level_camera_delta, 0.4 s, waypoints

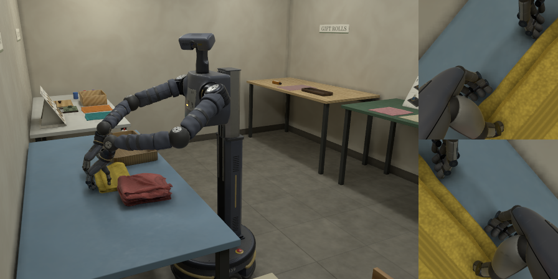R -580 702 1741, 17 98 5, -74 16 -65, 52, tips 15 13 124, 21 80 125, 4 80 125, -13 81 122, -28 83 109. L -514 702 1582, 16 98 9, 98 -16 7, 52, tips 15 -13 125, 21 -80 126, 4 -81 125, -13 -81 122, -27 -83 109. Base. Camera 724, 0 30 96, 100 1 0

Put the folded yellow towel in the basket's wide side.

R500500500500500500490t500505500i500495500m500496500r500495500l500496500 L500500500500500500490t500495500i500505500m500505500r500505500l500504500 B500500500
